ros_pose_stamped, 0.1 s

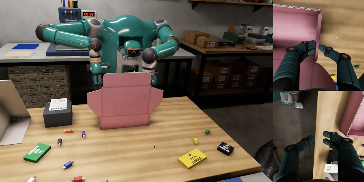R 375 -255 104, 3 0 -100, 99 14 3, 24, tips 0 -21 146, 12 20 147, -12 20 146. L 562 -22 96, 2 1 -100, 0 100 1, 9, tips 0 11 141, 12 -15 145, -12 -16 145. Base. Camera 1390 -321 564, -87 26 -43, 26 96 5
right_pose: {position: {x: 0.3746, y: -0.2546, z: 0.1036}, orientation: {x: 0.656, y: 0.754, z: 0.008, w: 0.013}}
right_gripper: {position: 0.0236}
right_thumb: {thumb_x: 0.0000, thumb_y: -0.0209, thumb_z: 0.1457}
right_index: {index_x: 0.0115, index_y: 0.0199, index_z: 0.1466}
right_middle: {middle_x: -0.0115, middle_y: 0.0198, middle_z: 0.1465}
left_pose: {position: {x: 0.5623, y: -0.0220, z: 0.0962}, orientation: {x: -0.001, y: 1.000, z: 0.003, w: 0.011}}
left_gripper: {position: 0.0093}
left_thumb: {thumb_x: 0.0000, thumb_y: 0.0110, thumb_z: 0.1414}
left_index: {index_x: 0.0115, index_y: -0.0149, index_z: 0.1451}
left_middle: {middle_x: -0.0115, middle_y: -0.0158, middle_z: 0.1447}
base: {forward: 0.0000, left: 0.0000, turn_left: 0.000}

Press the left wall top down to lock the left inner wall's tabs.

right_pose: {position: {x: 0.3744, y: -0.2547, z: 0.1026}, orientation: {x: 0.656, y: 0.754, z: 0.008, w: 0.013}}
right_gripper: {position: 0.0240}
right_thumb: {thumb_x: 0.0000, thumb_y: -0.0205, thumb_z: 0.1456}
right_index: {index_x: 0.0115, index_y: 0.0196, index_z: 0.1467}
right_middle: {middle_x: -0.0115, middle_y: 0.0195, middle_z: 0.1467}
left_pose: {position: {x: 0.5622, y: -0.0230, z: 0.1072}, orientation: {x: -0.036, y: 0.999, z: 0.003, w: 0.011}}
left_gripper: {position: 0.0142}
left_thumb: {thumb_x: 0.0000, thumb_y: 0.0160, thumb_z: 0.1434}
left_index: {index_x: 0.0115, index_y: -0.0169, index_z: 0.1452}
left_middle: {middle_x: -0.0115, middle_y: -0.0168, middle_z: 0.1457}
